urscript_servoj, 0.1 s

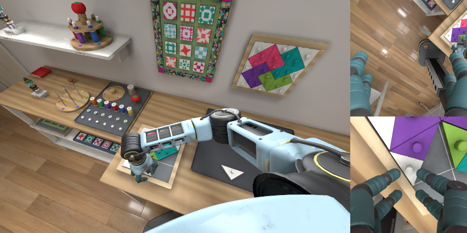R joints 55 12 -91 91 -119 86 -31, 340 24 50, -10 -3 -99, 38 -92 -1, 22, tips 19 -19 131, 19 19 131, -19 18 131, -19 -18 131. L joints 149 46 -131 64 -58 112 -80, 472 392 552, 0 0 -100, 0 -100 0, 112, tips 19 66 131, 19 -66 131, -19 -66 131, -19 66 131. Torso joints 812. Base. Head -21 52. Camera 124 -25 685, 57 -22 -79, -36 -93 0
servoj([0.9577, 0.2043, -1.5863, 1.5917, -2.0842, 1.4981, -0.5441]) # right
rq_move(206) # right
set_thumb([0.019, -0.019, 0.131]) # right
set_index([0.019, 0.019, 0.131]) # right
set_middle([-0.019, 0.018, 0.131]) # right
set_ring([-0.019, -0.018, 0.131]) # right
servoj([2.6019, 0.7959, -2.2864, 1.1254, -1.0184, 1.9516, -1.3888]) # left
rq_move(0) # left
set_thumb([0.019, 0.066, 0.131]) # left
set_index([0.019, -0.066, 0.131]) # left
set_middle([-0.019, -0.066, 0.131]) # left
set_ring([-0.019, 0.066, 0.131]) # left
set_torso([0.812])
set_base([0.000, 0.000, 0.0000])
set_head([-0.3684, 0.9082])

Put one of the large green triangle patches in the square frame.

servoj([0.9646, 0.2672, -1.5539, 1.6922, -2.0711, 1.5371, -0.4321]) # right
set_thumb([0.019, -0.020, 0.131]) # right
set_middle([-0.019, 0.018, 0.132]) # right
servoj([2.6024, 0.7957, -2.2862, 1.1264, -1.0181, 1.9517, -1.3878]) # left
set_base([0.000, 0.000, -0.0002])
